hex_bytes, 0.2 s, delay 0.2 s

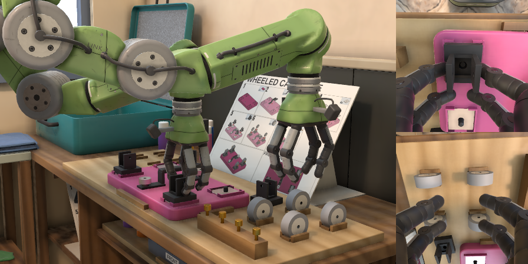R 193 270 1022, 0 100 0, -85 0 -52, 42, tips 18 -29 146, 18 29 147, -18 29 146, -18 -29 146. L -22 326 1125, 0 100 1, -53 0 85, 29, tips 18 23 147, 18 -22 147, -18 -15 144, -18 14 144. Base. Camera 404, 0 19 98, 100 0 0

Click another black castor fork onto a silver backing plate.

800800800800800800AAD8008008008008008008008008008008008008037FE873800800800E35800800800800800800800800800800800800800800800
